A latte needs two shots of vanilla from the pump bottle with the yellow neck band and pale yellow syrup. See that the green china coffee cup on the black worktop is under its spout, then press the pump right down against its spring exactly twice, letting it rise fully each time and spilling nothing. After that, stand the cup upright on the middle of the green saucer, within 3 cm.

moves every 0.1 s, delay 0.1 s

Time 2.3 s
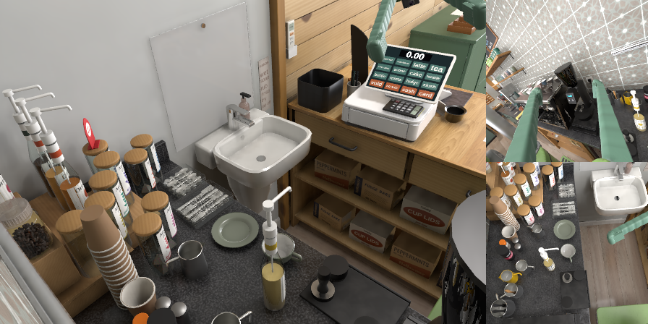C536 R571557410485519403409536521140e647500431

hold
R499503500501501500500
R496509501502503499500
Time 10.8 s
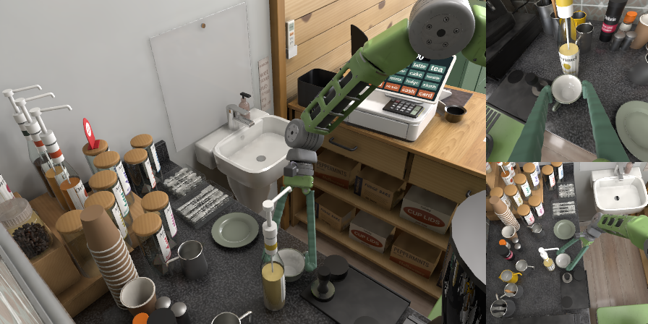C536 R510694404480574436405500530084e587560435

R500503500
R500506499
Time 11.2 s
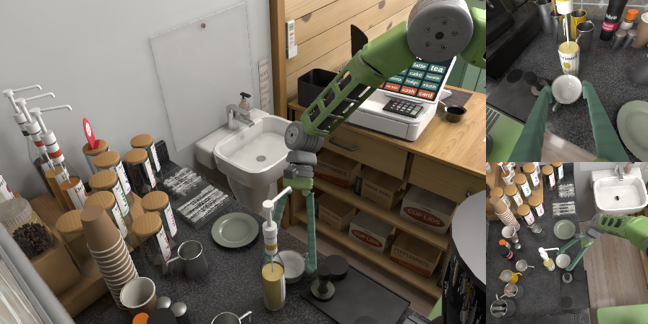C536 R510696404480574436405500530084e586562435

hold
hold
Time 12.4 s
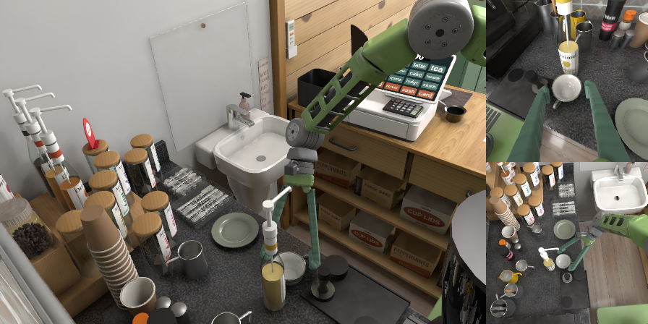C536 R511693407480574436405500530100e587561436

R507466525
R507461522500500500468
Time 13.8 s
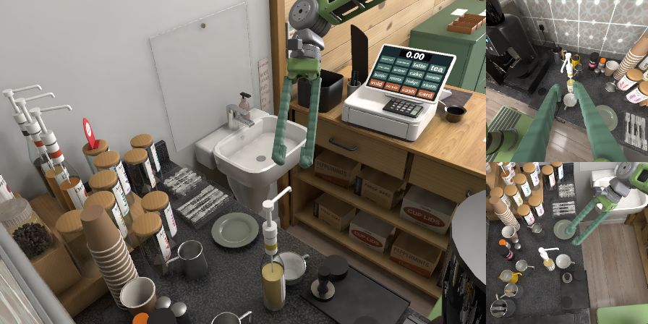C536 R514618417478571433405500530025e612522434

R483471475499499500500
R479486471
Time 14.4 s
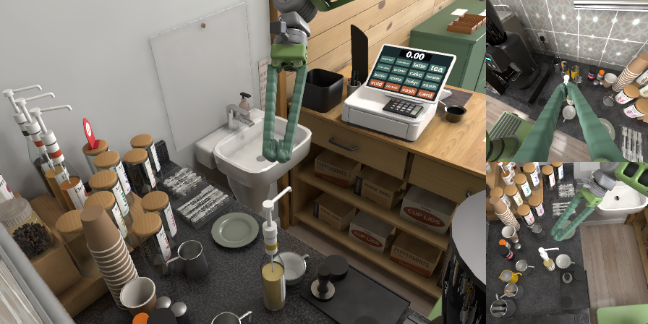C536 R505610405479571432404500529000e608523428

hold
R500500500
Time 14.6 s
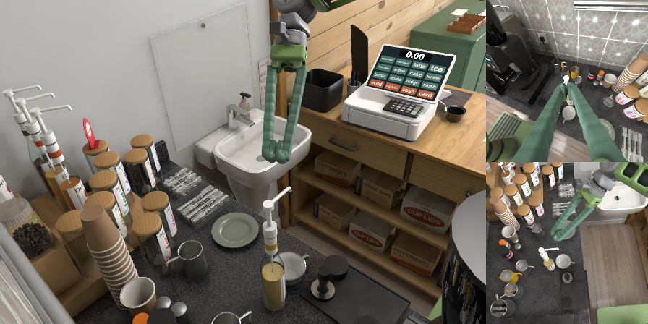C536 R505610405479570432404500529000e608523428

R500500499
R498500495
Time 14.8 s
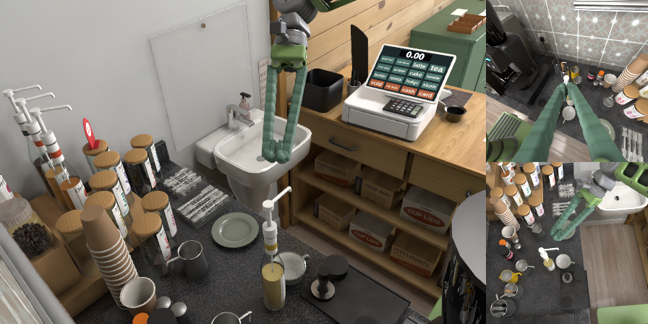C536 R505610405479570432404500530000e609523428

R496501489
R494502478
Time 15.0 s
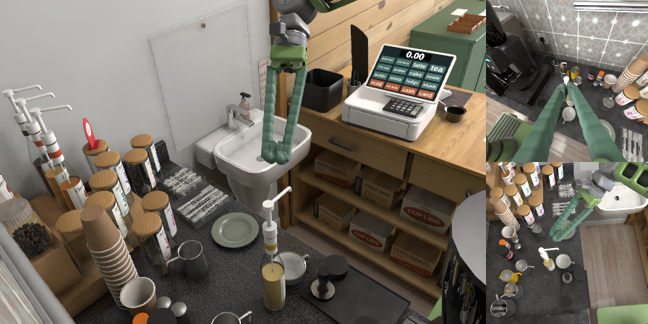C536 R504610403479570432404500529000e608523427

R491503469
R490504464
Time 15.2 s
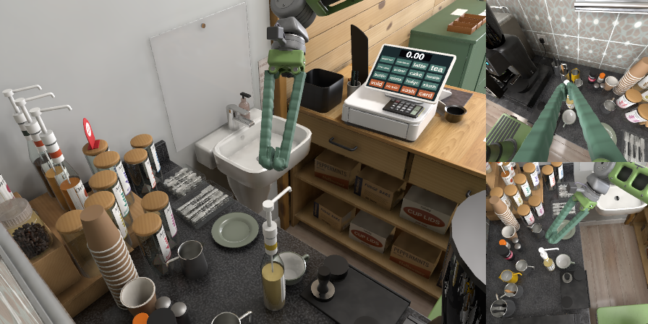C536 R502611396479570432404500529000e607523424

R490506466
R493512477
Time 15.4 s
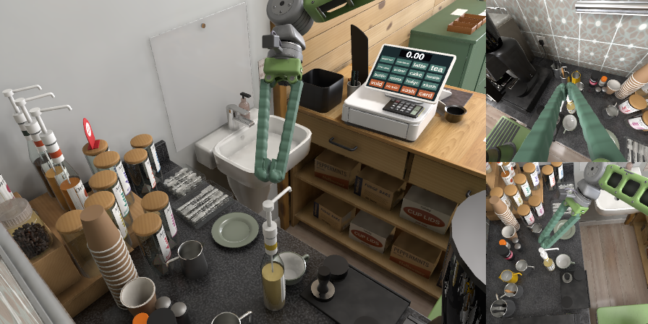C536 R500612390479570432404500529000e606523422

R497518488
R499520495
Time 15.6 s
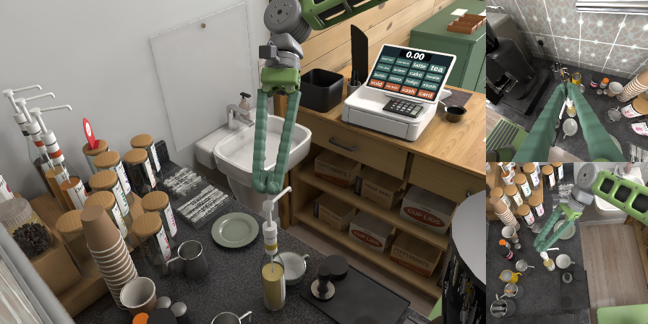C536 R499616385479571432404500529000e604525420

R499519499
R500518501
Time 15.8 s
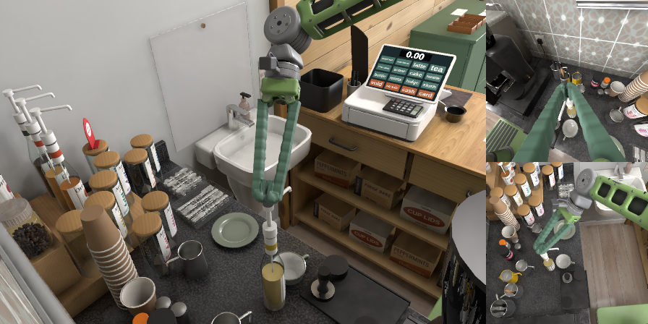C536 R499620385479570432404500529000e603526420

R500519501
R500521501
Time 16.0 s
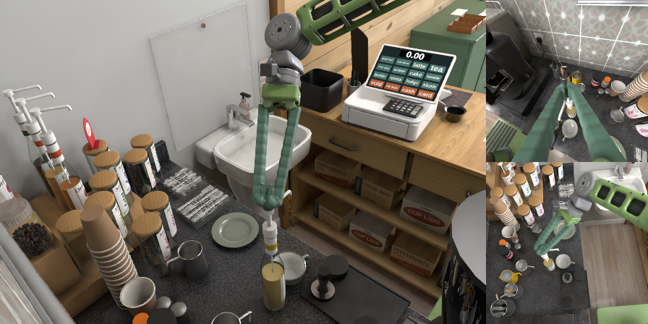C536 R499622385479570432404500529000e603526420

R500523501
R500523501
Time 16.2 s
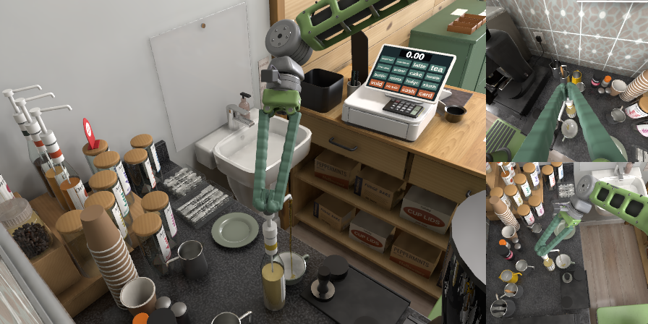C536 R499625385479570432404499529000e602527420

R500523501
R500524500
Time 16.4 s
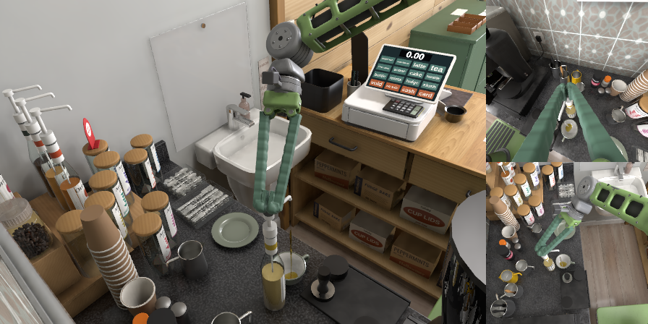C536 R499625385478569431404499529000e601528420

hold
hold
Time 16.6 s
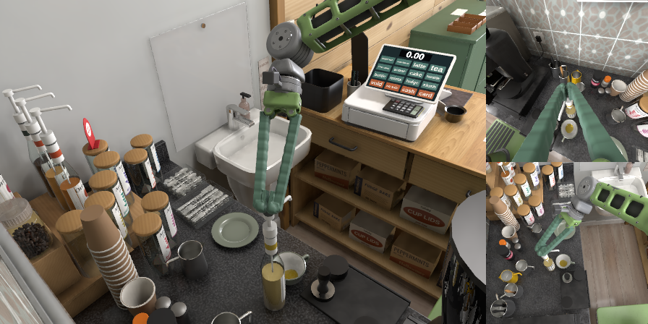C536 R499625385478569431404499529000e601528421

hold
R500520500
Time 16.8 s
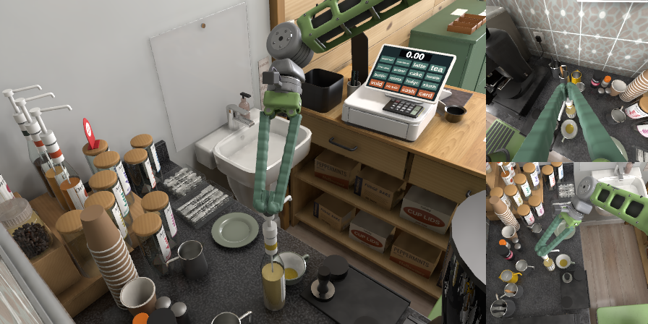C536 R499625385478569431404499530000e601528421

R500515500
R500506500
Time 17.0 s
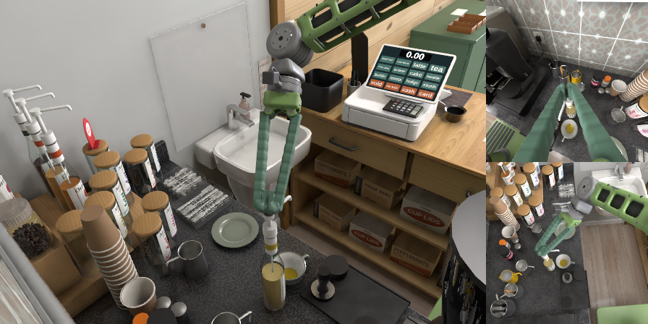C536 R499625385478569431404499530000e602528421

R500496500
R500486500
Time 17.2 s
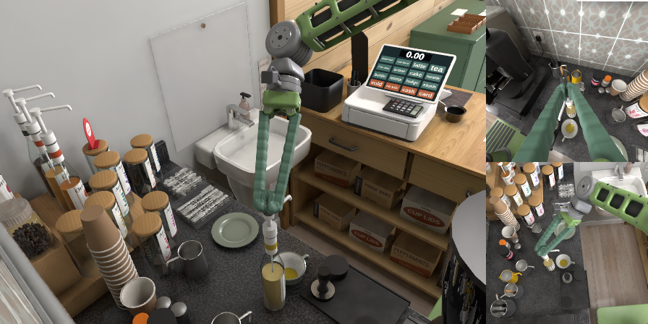C536 R499624385479570432404500530000e602528420

R500484500
R500487500
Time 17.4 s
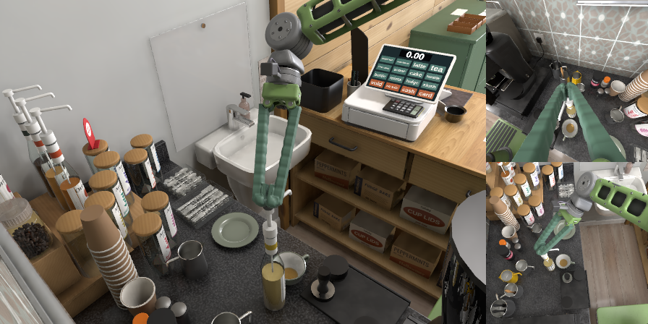C536 R499620385479570432405500530000e603526420

R500491501
R500494501
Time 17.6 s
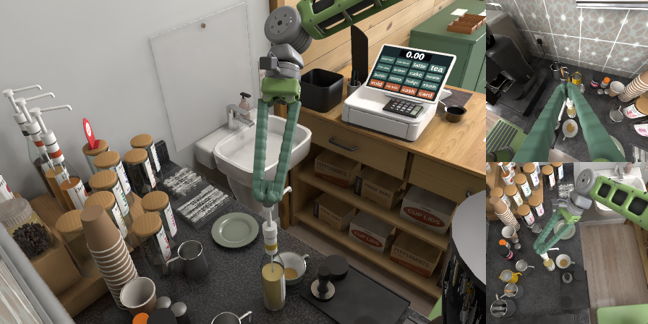C536 R499617385479570432404500530000e604525419

hold
hold
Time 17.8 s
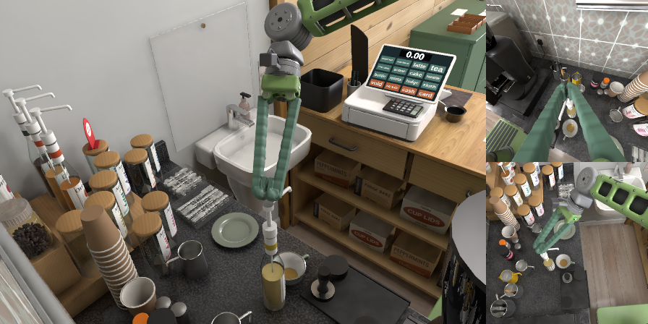C536 R499616385479570432404500530000e604525420

hold
R500504500
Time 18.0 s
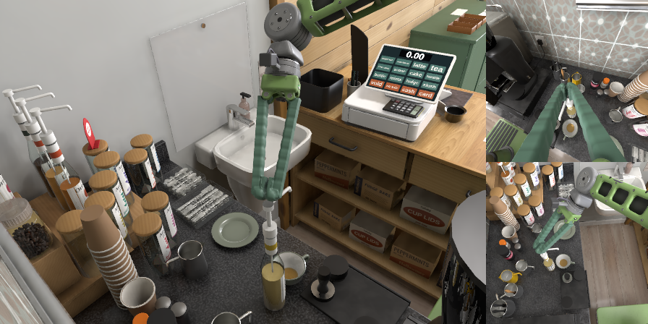C536 R499616385479570432404500530000e604525420

R500509500
R500513500
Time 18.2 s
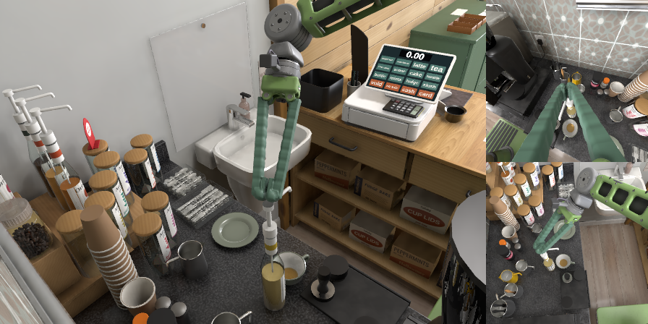C536 R499618385479570432404500530000e604525420

R500514500
R500516500
